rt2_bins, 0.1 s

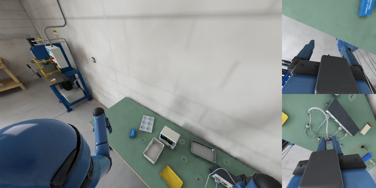R 406 -395 1083, 17 -15 -97, 59 -77 23, 24. L 386 511 1032, 0 0 -100, 0 -100 0, 94. Base. Camera 108 37 1784, 71 34 -62, 43 -90 0

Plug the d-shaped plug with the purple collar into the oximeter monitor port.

0 128 131 145 116 119 150 254 128 128 128 128 128 128 0 128 128 128
